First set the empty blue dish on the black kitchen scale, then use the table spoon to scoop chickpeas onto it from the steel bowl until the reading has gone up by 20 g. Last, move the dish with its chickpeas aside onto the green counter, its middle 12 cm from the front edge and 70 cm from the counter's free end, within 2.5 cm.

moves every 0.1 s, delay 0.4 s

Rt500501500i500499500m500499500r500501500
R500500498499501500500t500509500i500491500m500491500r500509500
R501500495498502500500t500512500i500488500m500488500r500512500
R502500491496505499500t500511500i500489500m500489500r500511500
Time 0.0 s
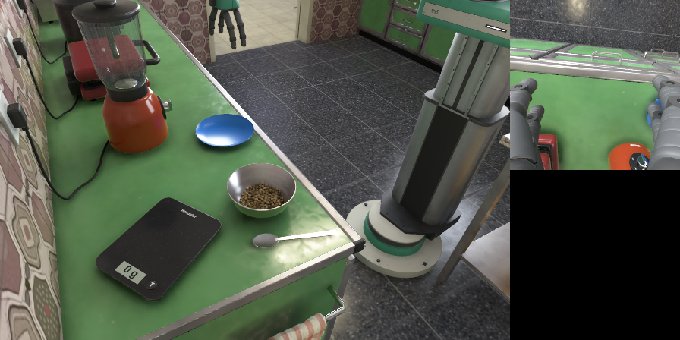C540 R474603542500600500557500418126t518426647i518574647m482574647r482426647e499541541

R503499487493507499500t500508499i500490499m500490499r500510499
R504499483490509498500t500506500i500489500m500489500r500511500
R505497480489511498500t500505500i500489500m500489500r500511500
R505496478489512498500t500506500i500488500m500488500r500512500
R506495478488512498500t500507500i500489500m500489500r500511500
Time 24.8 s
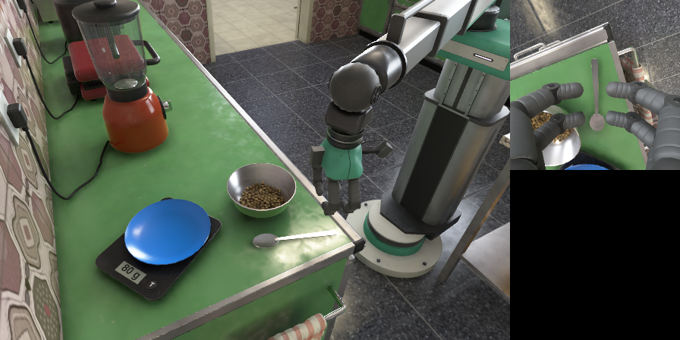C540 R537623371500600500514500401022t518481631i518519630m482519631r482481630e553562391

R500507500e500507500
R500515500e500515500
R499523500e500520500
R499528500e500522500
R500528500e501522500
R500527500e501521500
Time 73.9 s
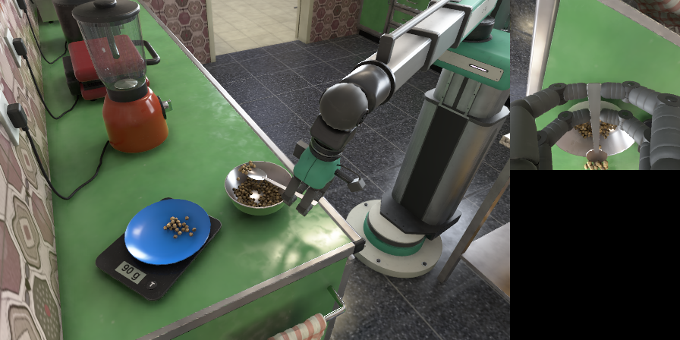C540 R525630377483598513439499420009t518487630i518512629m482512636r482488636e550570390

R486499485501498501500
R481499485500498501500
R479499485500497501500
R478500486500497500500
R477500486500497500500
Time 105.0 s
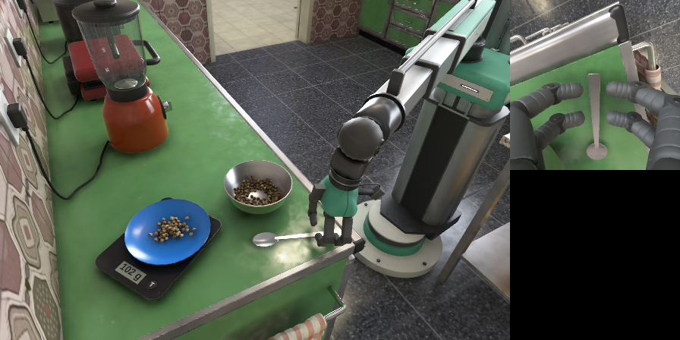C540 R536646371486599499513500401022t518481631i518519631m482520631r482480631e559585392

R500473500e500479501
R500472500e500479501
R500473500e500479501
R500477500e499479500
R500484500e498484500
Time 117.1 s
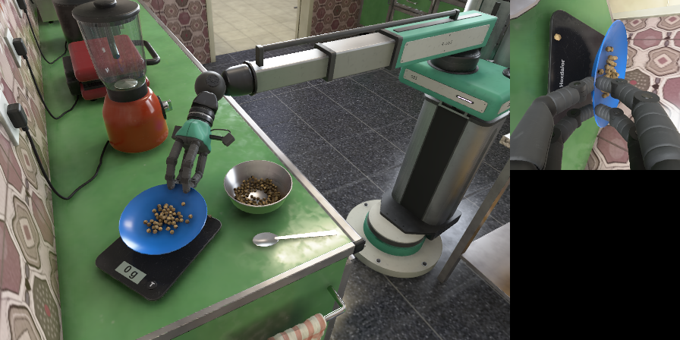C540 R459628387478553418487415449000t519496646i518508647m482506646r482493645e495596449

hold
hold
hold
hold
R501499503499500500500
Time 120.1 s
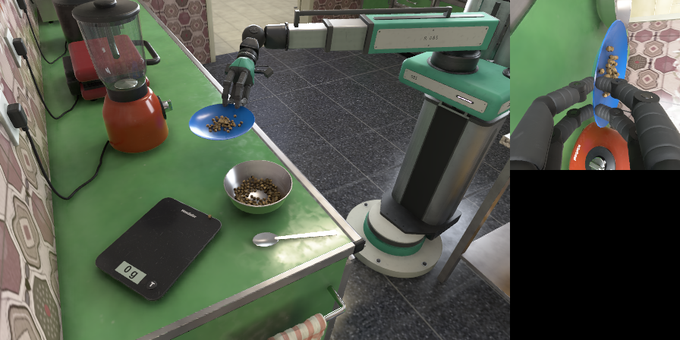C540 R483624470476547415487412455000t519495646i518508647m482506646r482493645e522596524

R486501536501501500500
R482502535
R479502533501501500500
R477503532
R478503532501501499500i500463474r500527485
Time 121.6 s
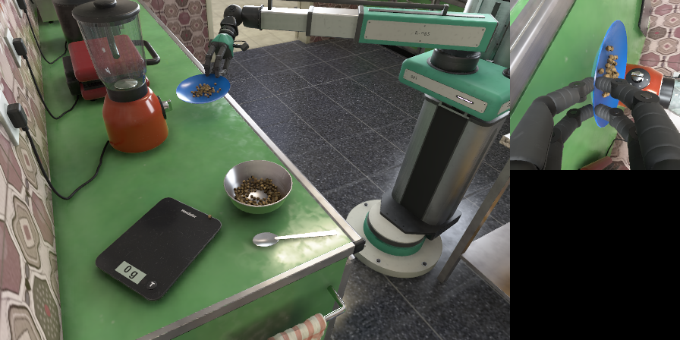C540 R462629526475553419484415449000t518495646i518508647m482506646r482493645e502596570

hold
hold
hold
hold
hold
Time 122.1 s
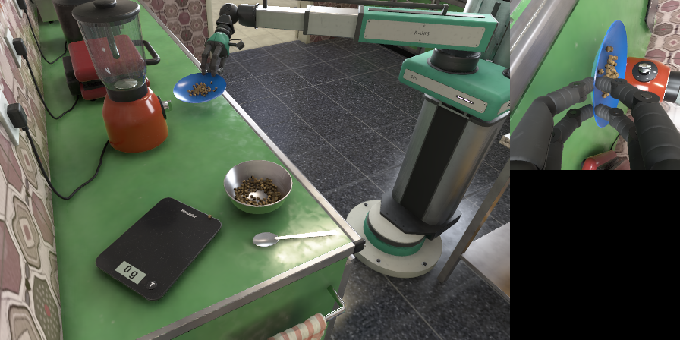C540 R459630530475556421483417447000t518495646i518508647m482506646r482493645e499596574

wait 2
R500502500
R500508500t500521488i500463473r500527486e499509500
R500516500e499516500
R500522500e499520499
R500524500e499522499
R500521500499500500500e500522500
R500515500e500517501
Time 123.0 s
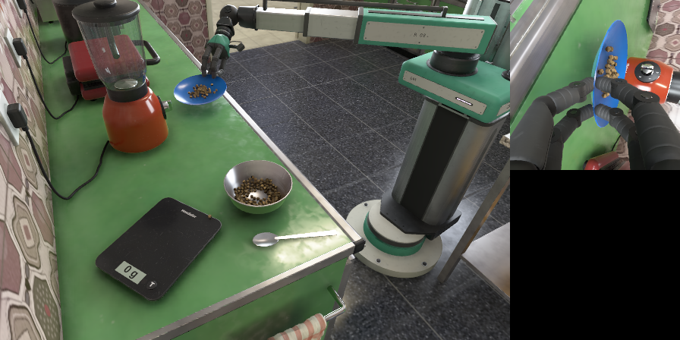C540 R459633530475556421483417447000t518495646i518508647m482506646r482493645e499597573

hold
hold
hold
hold
hold
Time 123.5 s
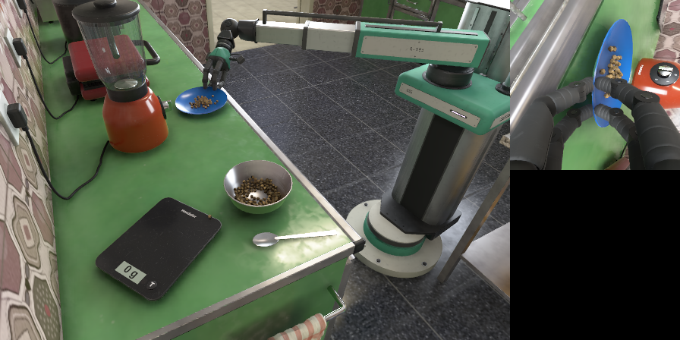C540 R459643530475555421483417447000t518495646i518508647m482506646r482493646e499609574

hold
Rt500520489i500465476m500471481r500526486
R500500499t500510495i500481490m500485492r500513494
Rt500499500i500500501m500500501r500501500
R500500499t500498500i500501500m500501500r500499500
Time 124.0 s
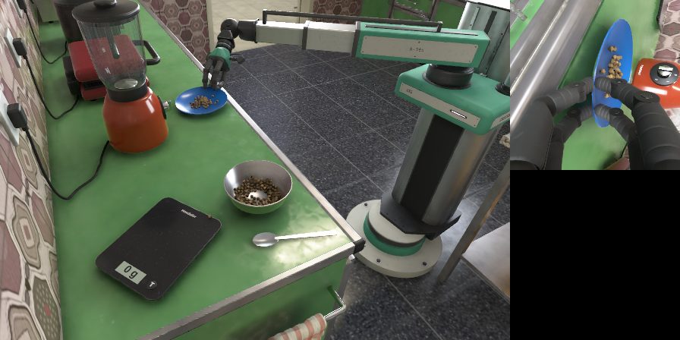C540 R459643530475555421483417447000t518495646i518508647m482506646r482493646e499609574

R500500499t500498500i500503500m500502500r500497500
R499499499t500497500i500503499m500503499r500497500
R499499499t500491500i500508499m500509500r500491500
R500499499500500501500t500489499i500509499m500511500r500489500
Rt500492500i500507500m500508501
R500499501500500500500t500496500m500504500r500491501
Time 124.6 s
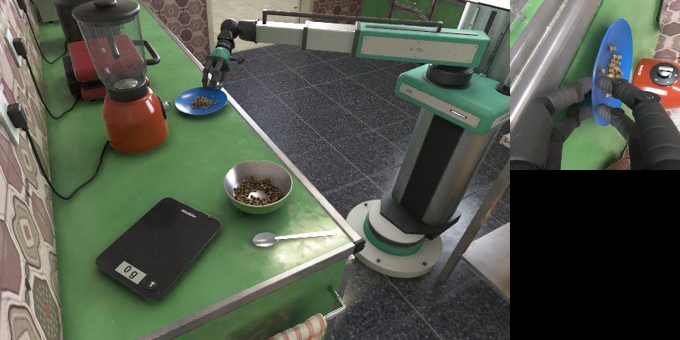C540 R459643530475555421483417447002t519492647i518510648m482509647r482491646e499609573

R500500502r500491501
R501500504r500490502
R502500507r500489502
R503500510r500488502
R503500512r500487503
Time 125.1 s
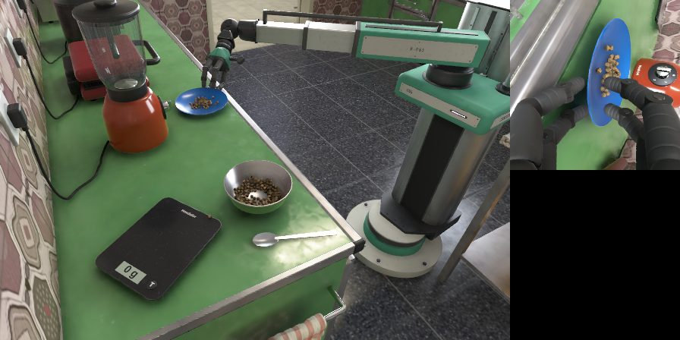C540 R459642529474555420484416448021t519481647i518518647m482519647r482485645e499609573

R504499514499500500500r500486503
R504497515498500500500r500486503
R503496513498500500500r500486502
R502497510498500500500r500488502
R501498506
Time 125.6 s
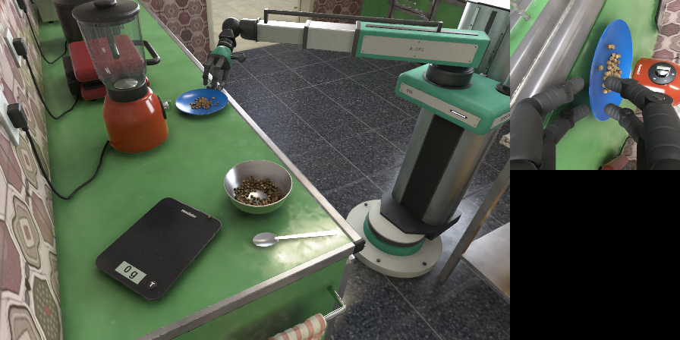C540 R460642533474554420484416448022t519481647i518519647m482519646r482484645e500609576

hold
R500500501r500493501
Rr500494501
R500499501r500495501
R500495501r500496500
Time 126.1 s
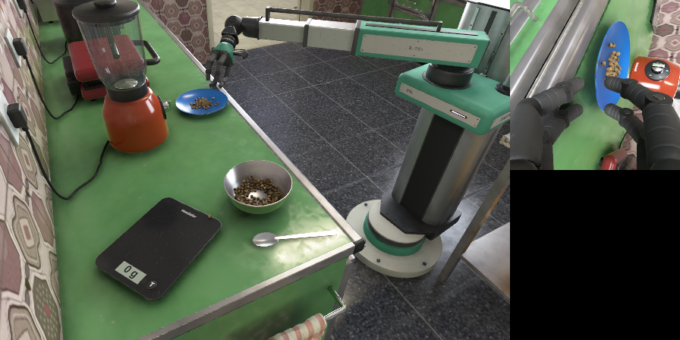C540 R462641539474552418485414450022t519481647i518519647m482519646r482476647e502609582

R500488501r500497500e500489501
R500481500r500504499e500482501
R500475500r500507499e500479501
R500471500r500508499e501478502
R500473500e501479502
R500475500e500479501
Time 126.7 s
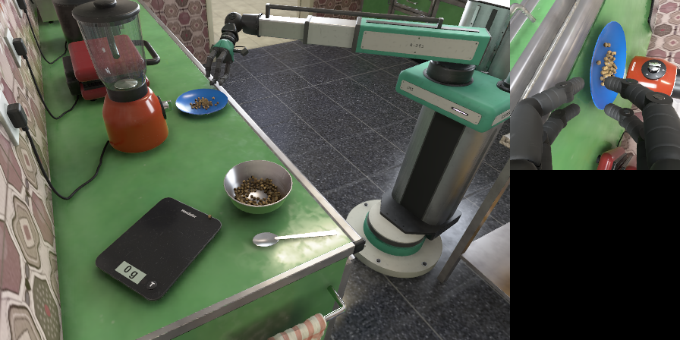C540 R462637539474552418485414450022t519481647i518519647m482519646r482473648e502606582

R500476500e500479500
R500478500e500479500
R500484500e500481498
R500492500
hold
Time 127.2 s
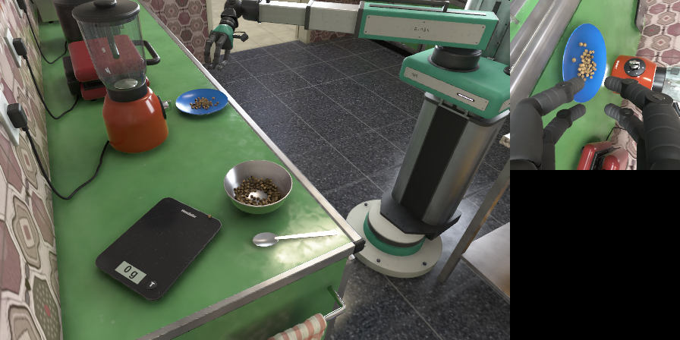C540 R462623539474550418485414452022t519481647i518519647m482519646r482481647e502594583

hold
hold
hold
hold
hold
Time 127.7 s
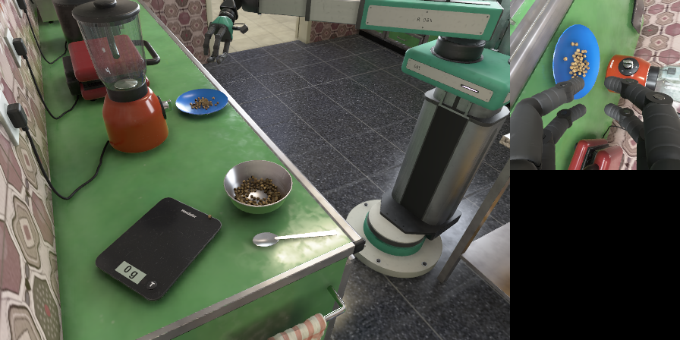C540 R462618539474552418485414451022t519481647i518519647m482519646r482481647e502586582

hold
hold
hold
hold
hold
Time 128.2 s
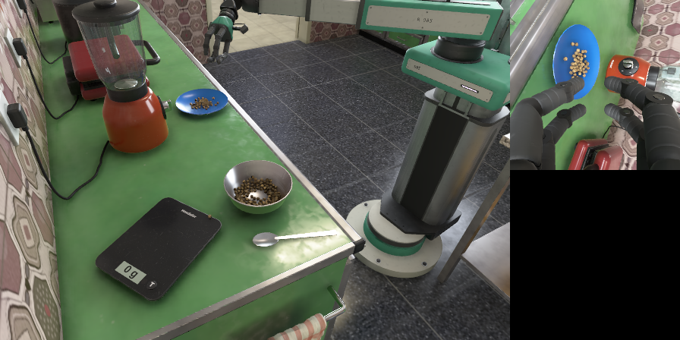C540 R462618539474552418485414451022t519481647i518519647m482519646r482481647e502586582

hold
hold
hold
hold
hold
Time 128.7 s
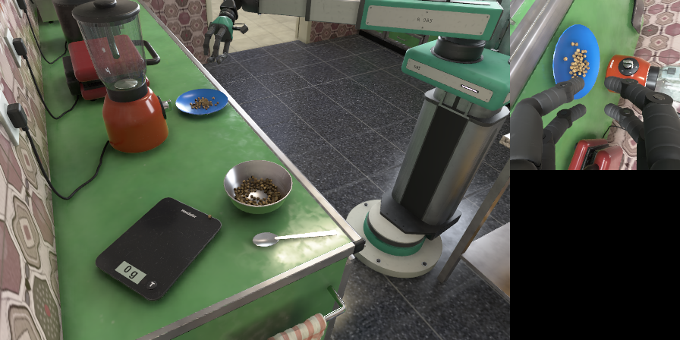C540 R462618539474552418485414451022t519481647i518519647m482519646r482481647e502586582

done
